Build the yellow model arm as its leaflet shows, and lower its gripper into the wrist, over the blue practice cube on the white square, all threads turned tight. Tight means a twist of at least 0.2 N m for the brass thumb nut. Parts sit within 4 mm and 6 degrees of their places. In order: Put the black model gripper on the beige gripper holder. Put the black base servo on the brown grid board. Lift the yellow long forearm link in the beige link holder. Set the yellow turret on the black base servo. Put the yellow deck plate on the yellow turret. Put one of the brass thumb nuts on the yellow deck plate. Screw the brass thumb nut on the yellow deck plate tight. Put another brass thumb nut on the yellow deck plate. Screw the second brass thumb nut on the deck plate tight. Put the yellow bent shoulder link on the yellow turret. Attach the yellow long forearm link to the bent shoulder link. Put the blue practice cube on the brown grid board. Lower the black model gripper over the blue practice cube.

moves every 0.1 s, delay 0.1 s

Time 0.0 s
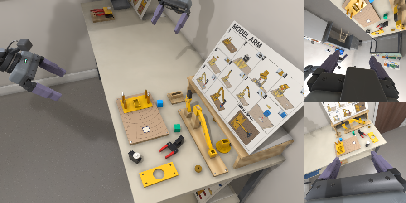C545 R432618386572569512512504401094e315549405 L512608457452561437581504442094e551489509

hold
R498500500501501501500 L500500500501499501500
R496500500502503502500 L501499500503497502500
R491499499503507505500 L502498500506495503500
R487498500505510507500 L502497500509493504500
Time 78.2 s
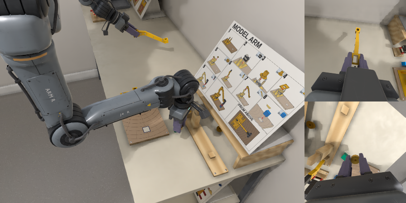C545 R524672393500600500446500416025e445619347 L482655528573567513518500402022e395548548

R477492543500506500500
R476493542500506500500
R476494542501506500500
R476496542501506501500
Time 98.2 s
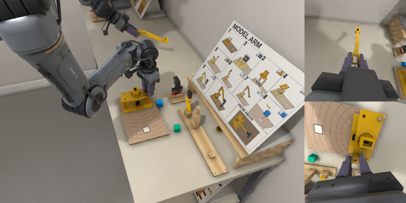C545 R497679441501600500442500582025e452615370 L482655528573567513518500402022e395548548

hold
R499500500500496501500
R500499500500479500500
R500500500500460500500
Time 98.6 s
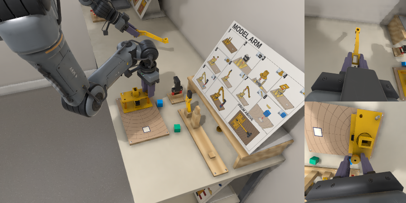C545 R497678441500600500432500573034e452616369 L482655528573567513518500402022e395548548

R500500499500452500500
R500500500500451500500
R500500500500451500500
R500500500500451500500
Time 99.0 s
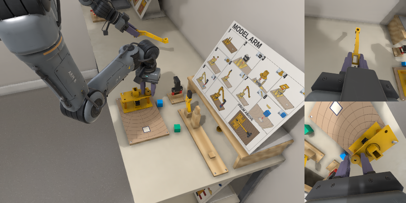C545 R497678440500600500400500507034e452617364 L482655528573567513518500402022e395548548

R500500500501452500500
R500500500501452500500
R500500500500452500500
R500500500500451500500
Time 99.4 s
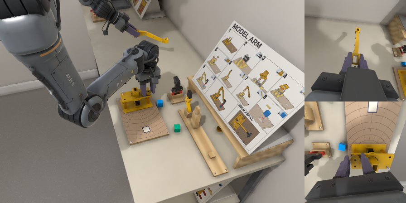C545 R497678440500600500423500436034e452617362 L482655528573567513518500402022e395548548

R501500500500451500500
R500500500500452500500
R500500500500452500500
R500500501500451500500
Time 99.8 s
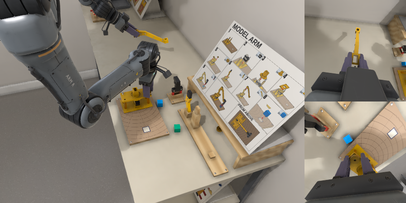C545 R497679440500600500488500401034e453617362 L482655528573567513518500402022e395548548

R500500501500451500500
R500500500500451500500
R500500500500452500500e502499502
R500500500500452500500
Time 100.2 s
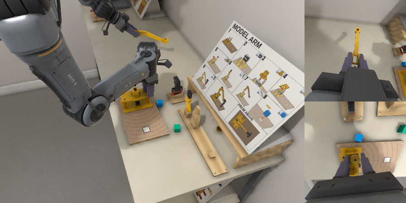C545 R497678441501600500560500420034e455617363 L482655528573567513518500402022e395548548

R499500500500451500500
R501500500500451500500
R501500500500451500500e516495511
R500500500500455501500
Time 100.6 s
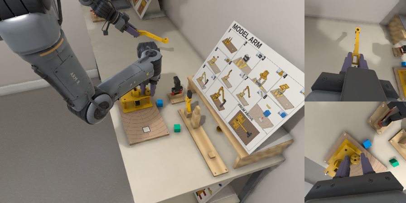C545 R497679440501600501599499484034e460615366 L482655528573567513518500402022e395548548

R501499500500473501500
hold
hold
R500500500500500500466
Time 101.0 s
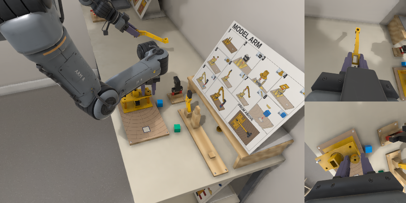C545 R497678440500600501600500508034e462615367 L482655528573567513518500402022e395548548

hold
R500500500
hold
hold
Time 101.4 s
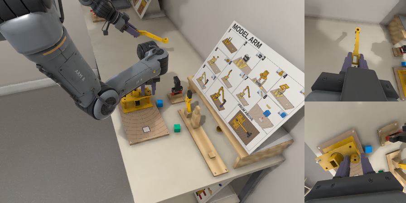C545 R497678440500600501600500509026e462615367 L482655528573567513518500402022e395548548

hold
hold
hold
R500500500500523500500
R500500500500546500500
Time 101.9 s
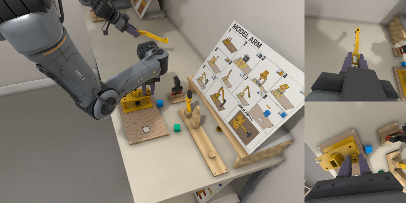C545 R497678440500600501600500494025e461615367 L482655528573567513518500402022e395548548

R500500500500553500500
R500500500500553501500
R500500500500553501500
R500500500500553500500
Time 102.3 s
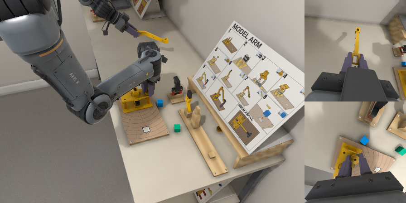C545 R497678440500600500564500423025e456616364 L482655528573567513518500402022e395548548

R500500500500553500500
R500500500500553500500
R501500500500553501500
R501500500501552500500
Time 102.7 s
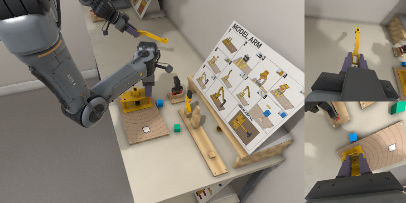C545 R497678441500600500487500401025e453617363 L482655528573567513518500402022e395548548

R501500500500552500500
R501500500500552500500
R500500500500553500500
R500500499500553500500
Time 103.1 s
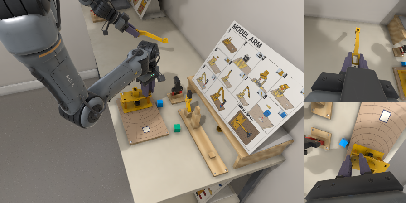C545 R497678441500600500419500442025e452617362 L482655528573567513518500402022e395548548

R500500499501552500500
R500500499501552500500
R500500499500552500500
R500500499500552501500
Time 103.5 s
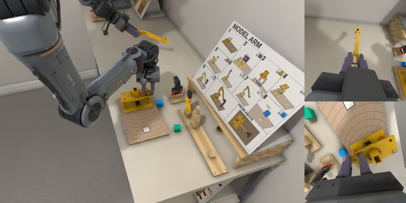C545 R497678441501600501402500519025e452617363 L482655528573567513518500402022e395548548

R500501499500553501500e500497512
R500501499500553501500
R500501499500553501500
R500500499500549501510
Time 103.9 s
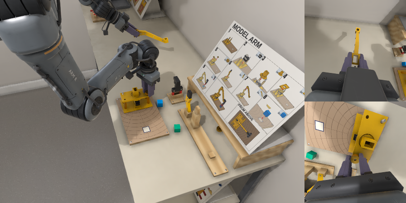C545 R497679441501600500447500585025e452616368 L482655528573567513518500402022e395548548

R499500499500529501509
R499500500500509500500
R499500500500501500500
R500500501501496501500
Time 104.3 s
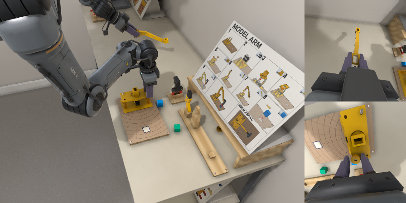C545 R497679440501600500472500596034e452616370 L482655528573567513518500402022e395548548

R501500501501478501500
R500500500500459500500
R500500499500450499500
R500500500500449500500
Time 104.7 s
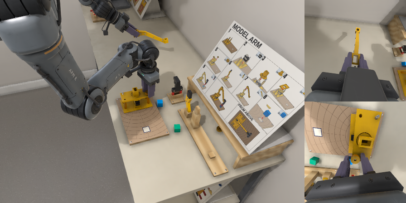C545 R497679441500600500427500568034e452616366 L482655528573567513518500402022e395548548

R500500500500450500500
R500500500500450500500
R500500500500450500500
R500500500500450500500
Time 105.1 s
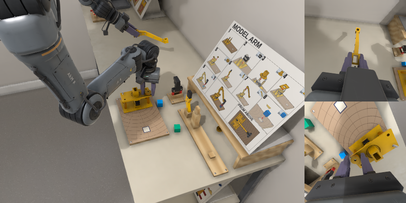C545 R497679441500600500400500496034e452617363 L482655528573567513518500402022e395548548

R500500500501450500500
R500500500501450500500
R500500500500450500500
R500500500500450500500
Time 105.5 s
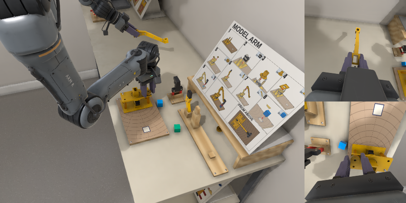C545 R497679440500600500432500427034e452617362 L482655528573567513518500402022e395548548

R500500501500450500500
R500500501500450500500
R500499500500450500500
R501500500500450500500e503499502
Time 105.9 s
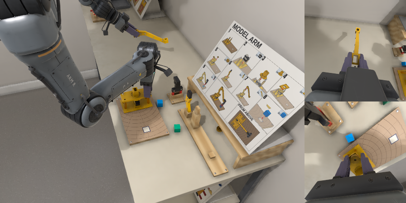C545 R497678441500600500504500400034e454617363 L482655528573567513518500402022e395548548

R500500500500450500500
R499500500500449500500
R501500500500450500500
R501500500500450500500
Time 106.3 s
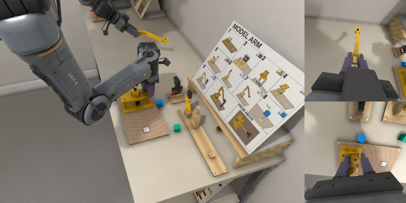C545 R497679440501600500573500432034e457616364 L482655528573567513518500402022e395548548

R500500500500450500500
R500500500500450500500
R500500501500450500500
R500500501500454500500e513495507
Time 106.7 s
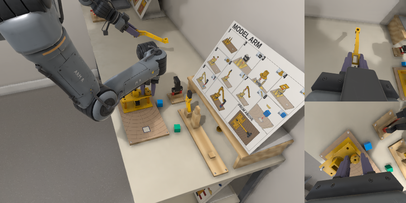C545 R497679441501600501600499504034e464614367 L482655528573567513518500402022e395548548

R500500500499472501500
R499500499499491501500
R500500500
R500500500500501500466
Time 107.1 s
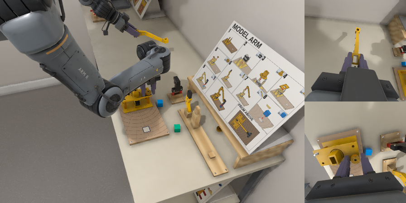C545 R497679440500600500596500529034e465614368 L482655528573567513518500402022e395548548

hold
R500500500
hold
hold
hold
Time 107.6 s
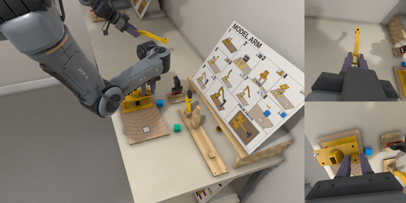C545 R497679440500600500596500528026e465614368 L482655528573567513518500402022e395548548

hold
hold
R500500500500521500500
R500500500500543500500
R500500500500551500500
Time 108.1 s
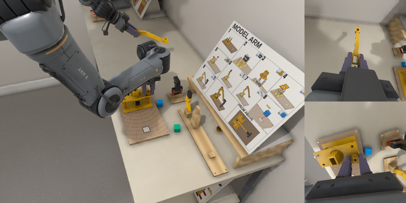C545 R497679440500600500600500506025e462615368 L482655528573567513518500402022e395548548

R500500500500551500500
R500500500500551500500
R500500500501551500500
R500500500501551500500
